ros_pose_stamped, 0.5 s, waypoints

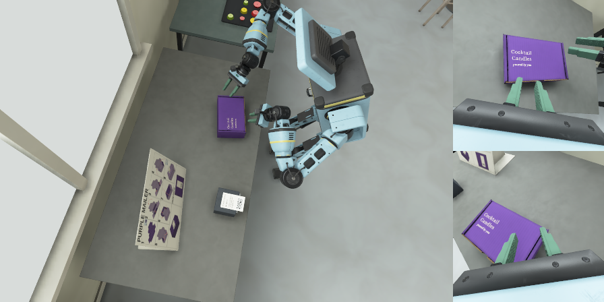R 556 -99 145, 54 44 -71, 63 -78 -1, 46. L 451 88 171, 50 -34 -80, -33 -93 19, 26. Base. Camera 765 807 1464, -12 -38 -92, -99 9 9
right_pose: {position: {x: 0.5562, y: -0.0994, z: 0.1447}, orientation: {x: -0.874, y: -0.306, z: -0.355, w: 0.128}}
right_gripper: {position: 0.0463}
left_pose: {position: {x: 0.4506, y: 0.0878, z: 0.1711}, orientation: {x: 0.938, y: -0.131, z: 0.287, w: 0.141}}
left_gripper: {position: 0.0260}
base: {forward: 0.0000, left: 0.0000, turn_left: 0.000}

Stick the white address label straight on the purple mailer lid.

right_pose: {position: {x: 0.5875, y: -0.0696, z: 0.1781}, orientation: {x: -0.835, y: -0.397, z: -0.341, w: 0.168}}
right_gripper: {position: 0.0001}
left_pose: {position: {x: 0.4630, y: 0.2218, z: 0.1723}, orientation: {x: 0.902, y: 0.063, z: 0.334, w: 0.266}}
base: {forward: 0.0000, left: -0.0001, turn_left: 0.000}
